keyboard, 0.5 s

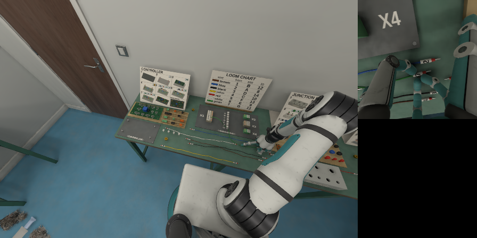R 580 906 349, 4 100 2, 18 1 -98, 17, tips 0 -17 132, 113 -36 129, 9 13 132, -10 14 133, -112 -36 129. Base. Camera 1760, 0 83 55, 100 0 0

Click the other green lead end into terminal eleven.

> d1 f5 s3 z3 middle -1 -3 -2
